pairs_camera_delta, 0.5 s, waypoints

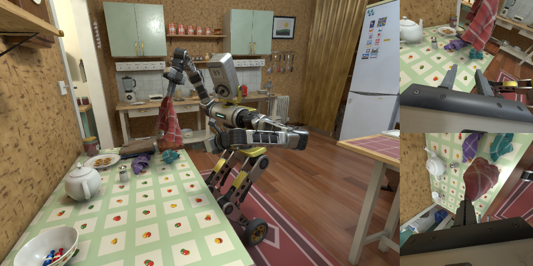R -150 -189 946, -26 97 -3, 63 19 75, 2. L -3 56 838, -66 19 72, 68 -25 69, 42. Base. Camera 1268, -4 -95 -31

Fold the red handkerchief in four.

R: position x=-1 y=+0 z=+0 rotation rx=+0.0 ry=-0.1 rz=+0.0 grip=-2 | L: position x=+0 y=+0 z=+0 | base forward=+0 left=+0 turn_left=+0.0
